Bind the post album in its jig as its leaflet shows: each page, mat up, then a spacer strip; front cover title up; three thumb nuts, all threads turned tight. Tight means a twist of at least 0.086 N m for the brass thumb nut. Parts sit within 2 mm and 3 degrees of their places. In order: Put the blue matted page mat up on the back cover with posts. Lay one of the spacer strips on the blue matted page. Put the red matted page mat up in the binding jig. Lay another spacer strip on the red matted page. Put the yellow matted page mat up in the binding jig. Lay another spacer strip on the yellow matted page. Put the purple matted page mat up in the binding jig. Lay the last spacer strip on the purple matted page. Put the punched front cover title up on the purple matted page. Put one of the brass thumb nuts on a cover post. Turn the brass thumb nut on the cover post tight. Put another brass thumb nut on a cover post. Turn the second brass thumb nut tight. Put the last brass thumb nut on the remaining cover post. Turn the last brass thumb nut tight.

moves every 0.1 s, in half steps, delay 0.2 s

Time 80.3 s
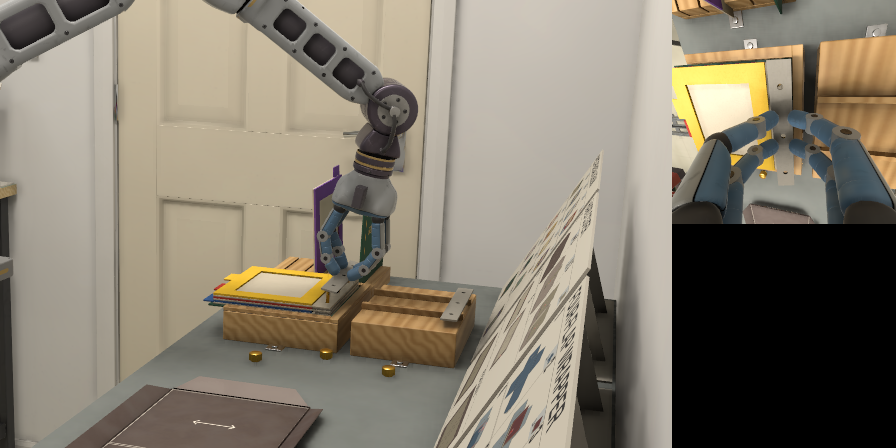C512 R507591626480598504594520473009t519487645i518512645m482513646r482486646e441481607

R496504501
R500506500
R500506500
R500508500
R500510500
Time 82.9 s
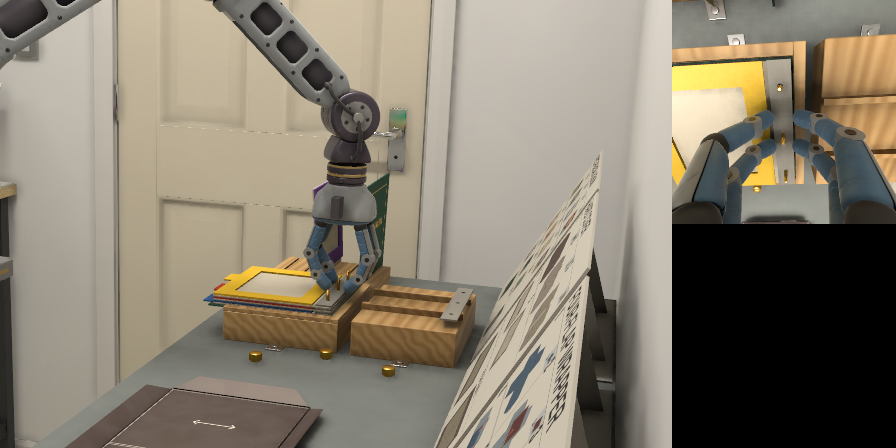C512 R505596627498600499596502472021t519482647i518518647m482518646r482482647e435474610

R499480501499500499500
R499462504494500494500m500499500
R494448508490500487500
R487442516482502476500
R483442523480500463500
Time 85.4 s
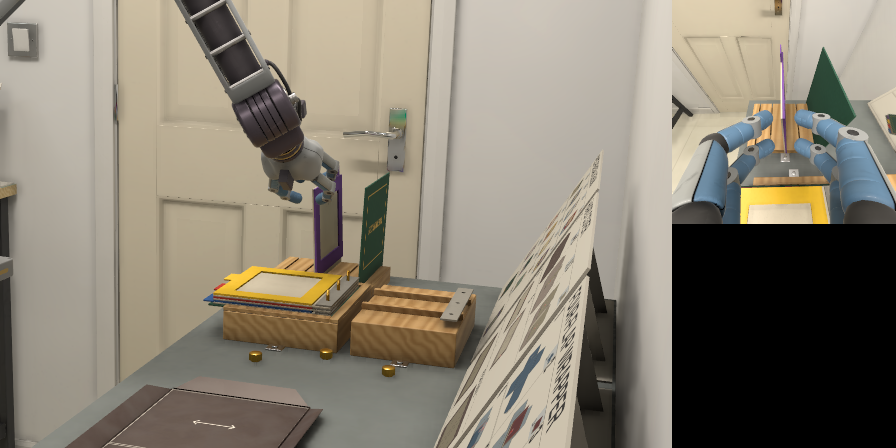C512 R491567661524555580596496474023t519481647i518519646m482519646r482481647e421457601

R503506508t500502500i500499500m500499500r500502500
R506510517t500504500i500496500m500496500r500504500
R508516525t500503499i500496499m500496499r500505498
R510520530t500501500i500500501m500499500r500502500
R508522531t500501500i500498500m500498500r500501500
R507518527t500503499i500497499m500497499r500503499
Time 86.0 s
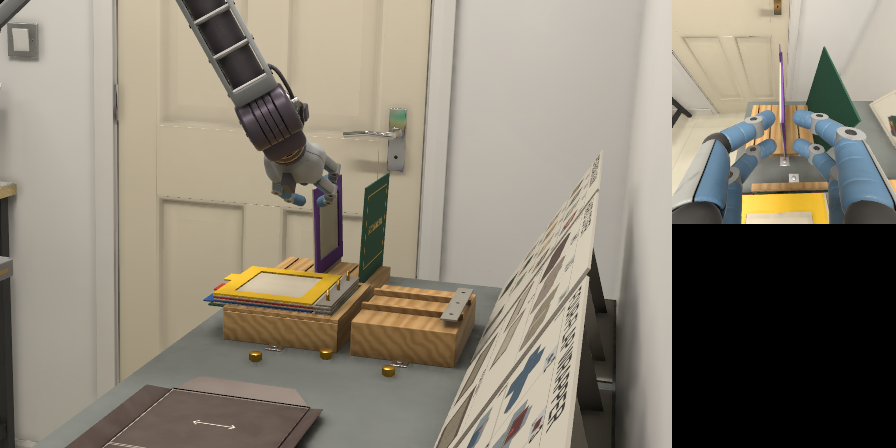C512 R492569664524555580596496474017t519484647i518517646m482517646r482484647e423459603

R506514520t500501500i500499500m500500501r500501500
R504510513t500501500i500498500m500499500r500502500
Rt500504499i500494498m500495498r500506498
Rt499500500i500499500m500499500r500501500
Rt500499501i500501501r500498501
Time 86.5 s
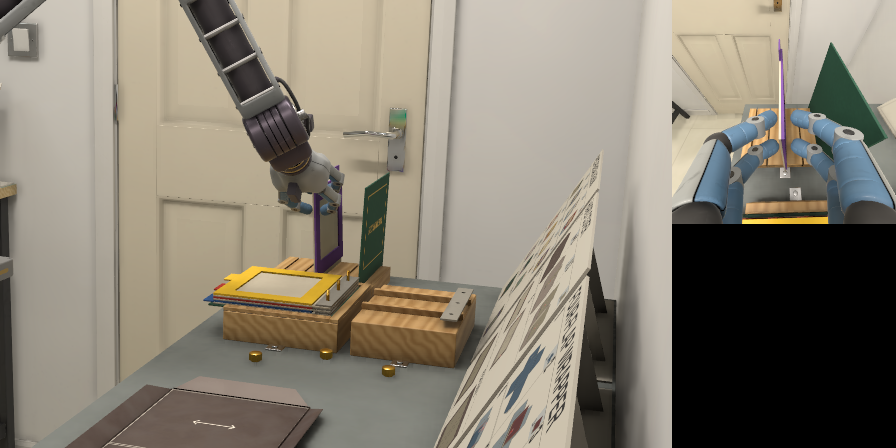C512 R494574671524555580596496474014t519485646i518515646m482516646r482486646e426463607

R500500500t500497501
Rt500500501i500500501m500500501r500500501
Rt500505500i500496500m500496500r500505500
Ri500495500
Rt500506500i500495500m500495500r500505500
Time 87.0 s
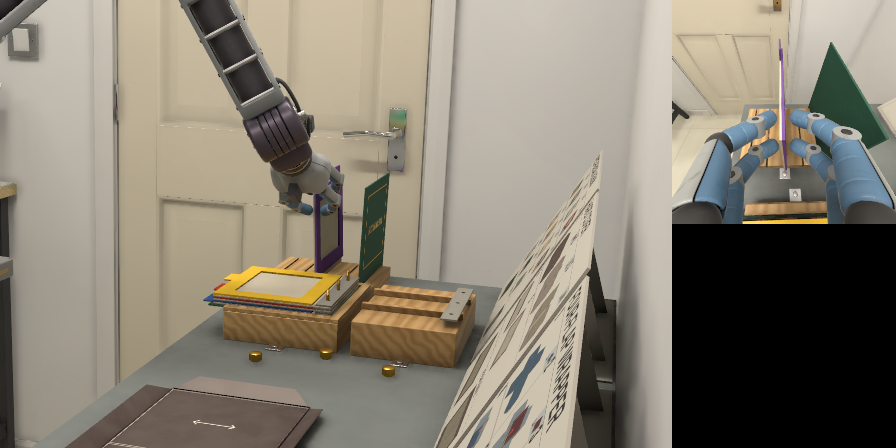C512 R494574671524555580596496474013t518485647i518515647m482514646r482486647e426463608

Rt500505500i500495500m500495500r500505500
Rt500505500i500494500r500505500
Rt500506497i500490496m500491496r500510496
Rt500518489i500473484m500474485r500526484
Rt500528481i500460470m500461472r500539471
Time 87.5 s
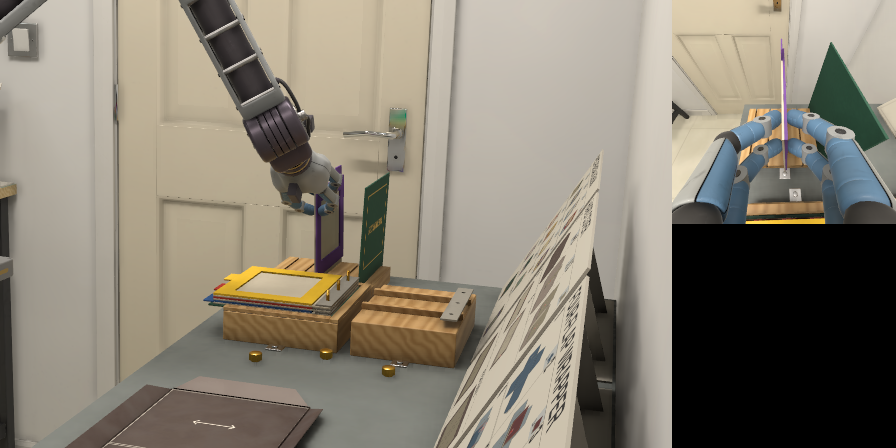C512 R494574671524555580596496474002t518492648i518510648m482510647r482492648e426463608

Rt500530480i500458468m500459469r500540468
R500498500t500528481i500459468m500460470
R499490496r500539470
R497478492
R496456479
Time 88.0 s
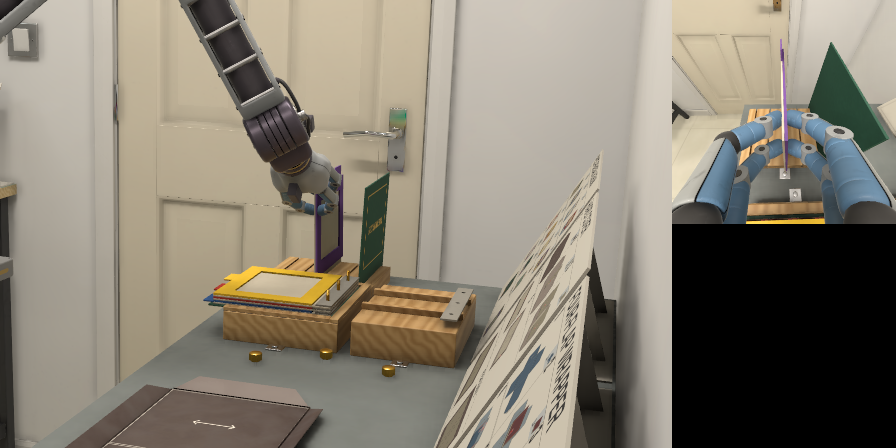C512 R494574671524555580596496474000t518494646i518508646m482508646r482494646e426463608

R493438467
R487426448
R483426429
R477438409
R473458397
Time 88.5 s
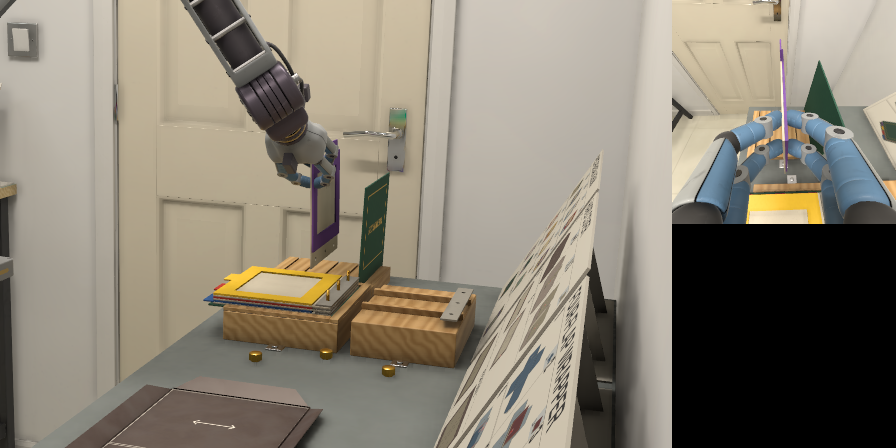C512 R492559661525555580596496473000t518494646i518508646m482508646r482494646e418454602

R472474387
R470484385500498497500
R469490401499498487500
R470494422496500479500
R475498449492502466500
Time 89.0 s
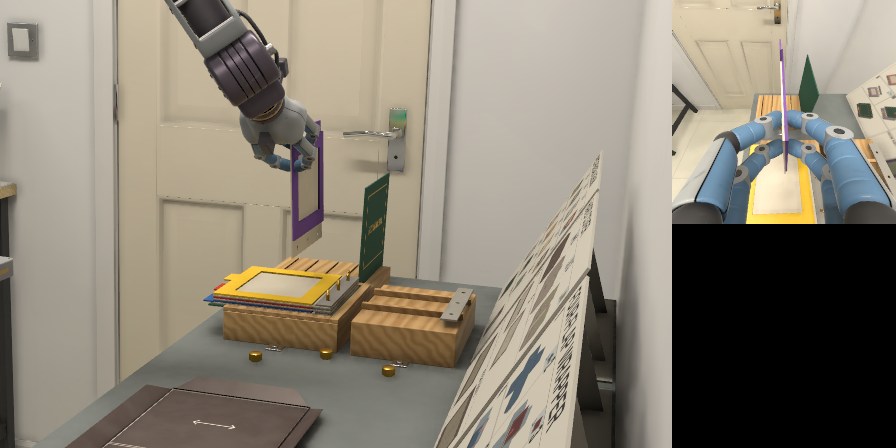C512 R485550635525555580596495474000t518494646i518508646m482508646r482494646e407446587

R477502469489502455500
R480508483489500449500
R483518486489500446500
R489530486489502446500
R493540487487502448500
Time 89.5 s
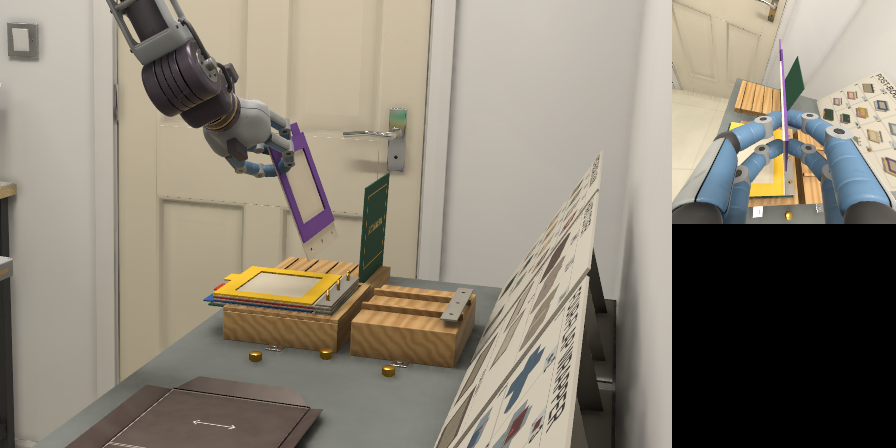C512 R478550622546548575586456475000t518494646i518508646m482508646r482494646e399441582

R494550486487502448500
R490558487489502446500
R483566489487502448500
R473572493487500450500
R465574496489500455500
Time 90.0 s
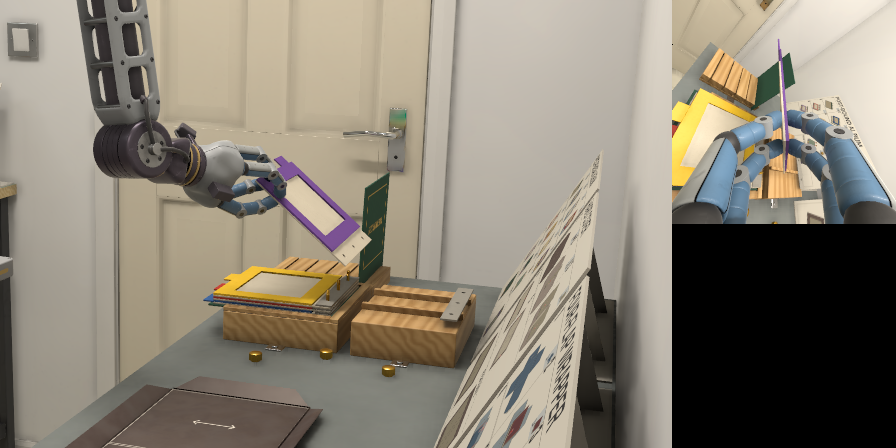C512 R476562618566528570555418481000t518494646i518508646m482508646r482494646e414451578

R459576499490502459500
R462568499490502462500
R465560499492502466500
R473542499496500476500
R484526499497500486500
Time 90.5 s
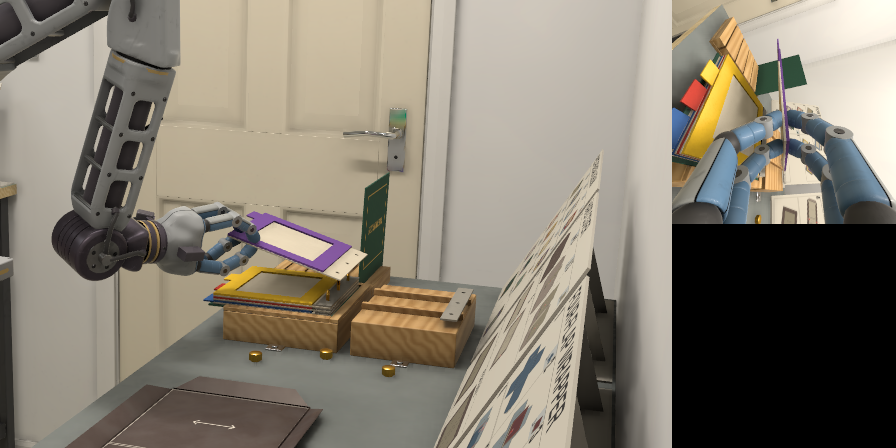C512 R468579617573510567522403490000t518494645i518508646m482508646r482494646e441481571

R494512500499500493500
R499504501500500497500
hold
hold
R499508501501500499500
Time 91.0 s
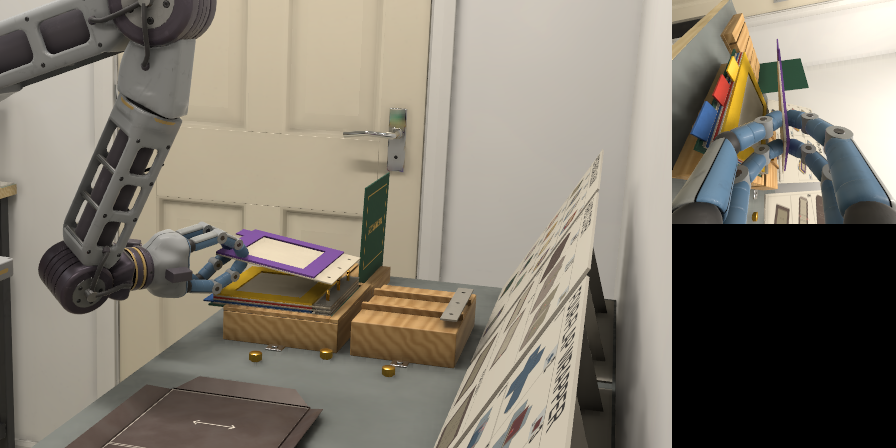C512 R464586617574502567509401492000t518494645i518508646m482508646r482494646e447495569

R500516503
R501520501501500501500
R503516500503498506500
R503510500503500508500
R503504500504500510500
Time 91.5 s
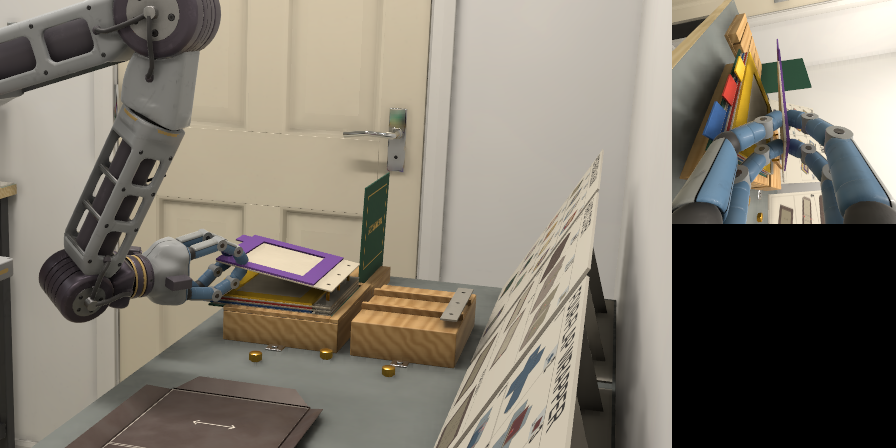C512 R464589617574502567510401491000t518494645i518508646m482508646r482494646e449499569

R504500499503500511500
R504498499501500510500
R504500499
hold
hold
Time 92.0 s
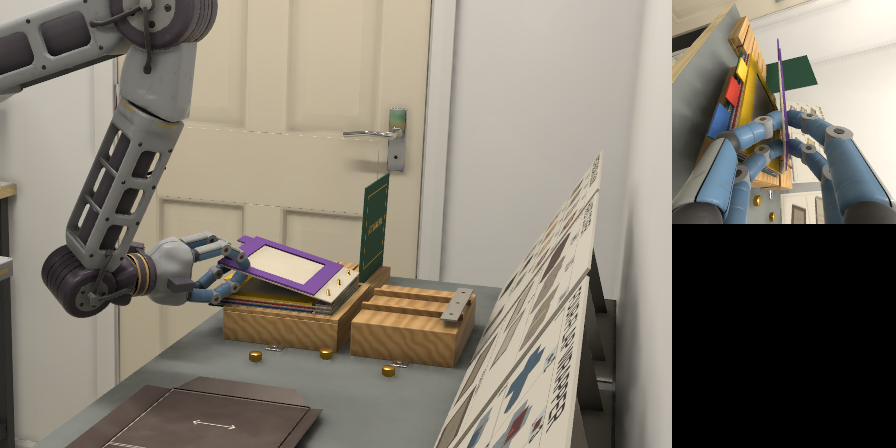C512 R465590617574507567519402489000t518494645i518508646m482508646r482494646e448496569

hold
R504502501493498504500t500515492i500476486m500477487r500522488
R504502504484496507500t500499500i500499500m500499500r500501500
R507504507472492511500i500501500m500501500r500499500
R507504510462486516500
R504504504456480518500t500500499i500500499
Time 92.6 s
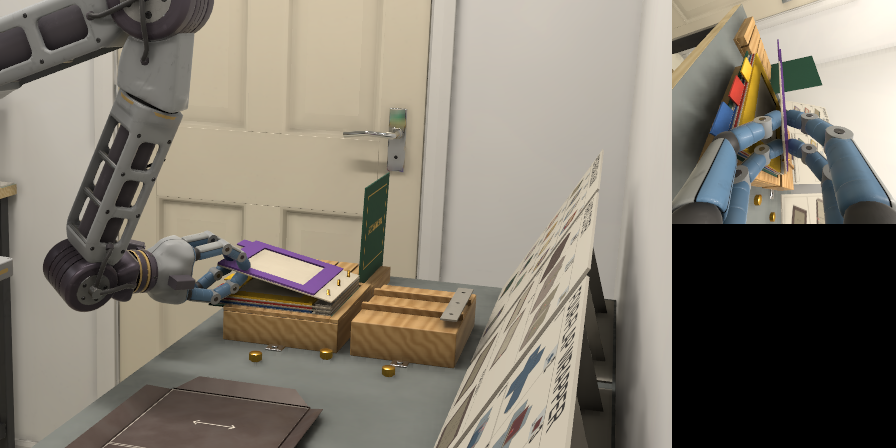C512 R465590618572512568521402495000t518492646i518508646m482509646r482493646e446493569

R501504496456480515500i500500499m500501499r500501499
R499502482465484513500t500496499i500504499m500505500r500497499
R496500470476488510500t500495500i500505499m500506500r500495499
R496496462486496506500t500494501i500505500m500504501r500494500
R500492460489502503500t500497501i500502500
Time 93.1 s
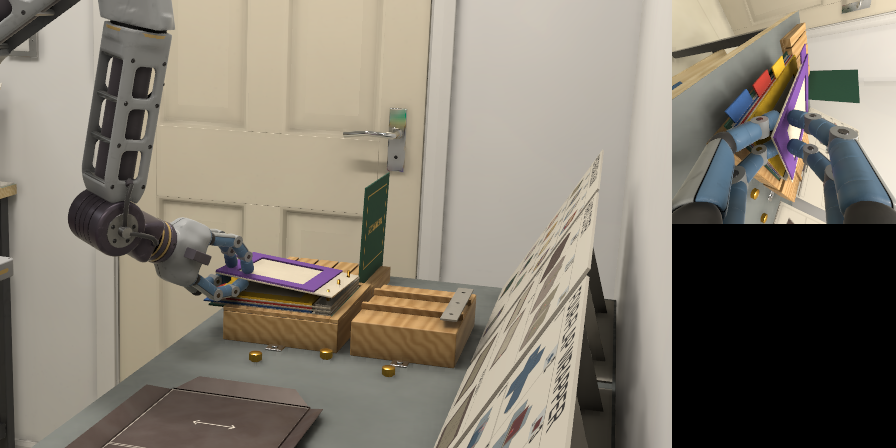C512 R465592618560543568531410530005t518490646i518511647m482511646r482490647e433470574

R514482463483506506500t500499501i500500501r500498501
R535472470475512508500
R562468483466522511500r500501500
R582466492463530514500t500501500r500501500
R593468506462530518500
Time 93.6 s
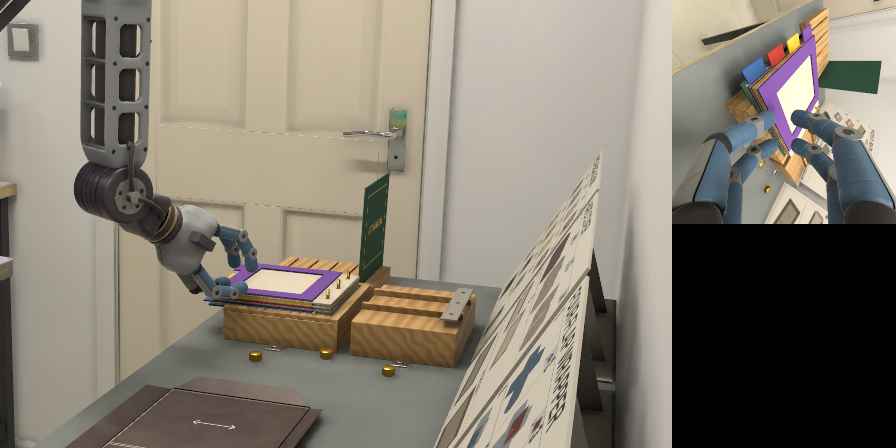C512 R468589607557559557538419546015t518484647i518515647m482515647r482484647e423459573

R598476516462526521500
R596484523460518523500
R592488521459512521500
R590490520456510521500
R590490517459514521500
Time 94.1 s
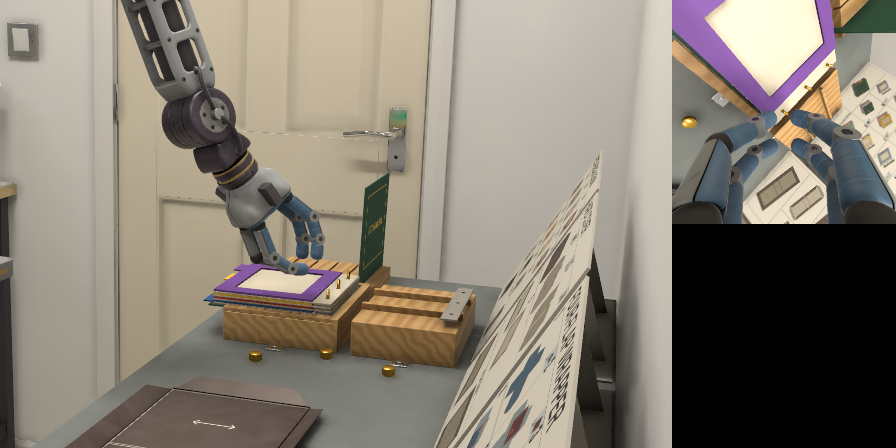C512 R492583607554582519561447559014t518485647i518515647m482515647r482485647e413450592

R588492517467522521500
R583496513476532518500
R576504514489540517500
R572508513500546514500
R568510511506550511500
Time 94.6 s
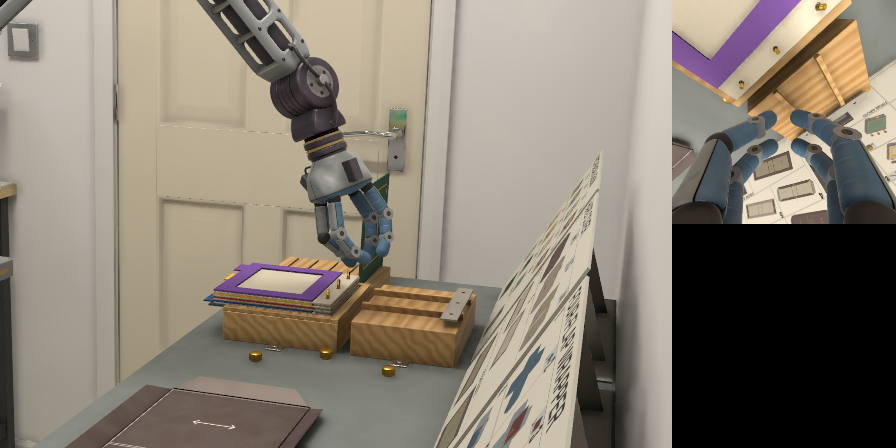C512 R515581610536592483579480558014t518485647i518515647m482515647r482485647e425461605

R564510510510548510500
R562510509514544509500
R559508509517542509500
R555508507517538509500
R552508504518534507500
